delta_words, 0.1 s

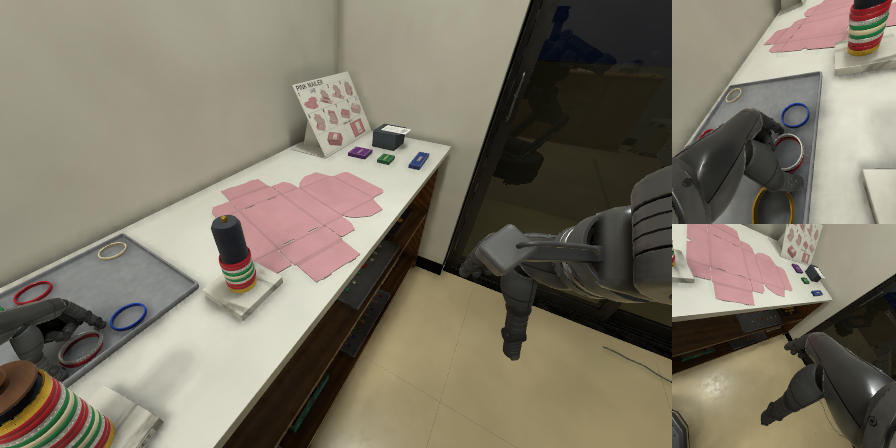R 193 288 216, 0 100 0, 0 0 100, 96, tips 15 -12 123, 21 106 124, 4 106 125, -13 107 122, -28 104 102. L -436 446 246, 23 97 0, 2 0 -100, 52, tips 15 -2 125, 15 -93 127, 6 -43 74, -10 -40 66, -21 -39 60. Base. Camera 1266, 0 60 80, 100 0 0

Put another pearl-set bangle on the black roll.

R right 0 L left 3 up 1 tipright 8 close 3t500497500i500503499m500499499r500500500l500500500 B500500500
